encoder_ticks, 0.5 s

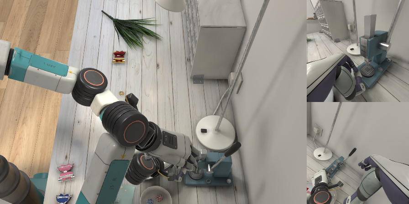R joints 85 25 -42 95 46 -110 43, 613 -117 344, 0 0 -100, 100 0 0, 93, tips 15 -10 122, 21 103 119, 4 105 123, -13 105 119, -28 101 98. L joints 71 3 -81 68 16 -92 143, 680 -34 38, 50 -21 -84, -38 -93 0, 0, tips 18 -32 104, 18 -62 105, 7 -33 76, -8 -30 69, -18 -31 61. Torso joints 318. Camera 545 -448 1091, 3 55 -83, 100 -1 3
3013,2332,1575,3131,2572,794,2534,93,15,-10,122,21,103,119,4,105,123,-13,105,119,-28,101,98,2855,2082,1130,2821,2230,1000,3674,0,18,-32,104,18,-62,105,7,-33,76,-8,-30,69,-18,-31,61,318

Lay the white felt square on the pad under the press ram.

3013,2332,1575,3131,2572,794,2535,93,15,-10,122,21,103,119,4,105,123,-13,105,119,-28,101,98,2858,2065,1134,2759,2229,1047,3653,0,17,-34,102,19,-57,102,7,-33,77,-9,-30,68,-17,-31,63,318
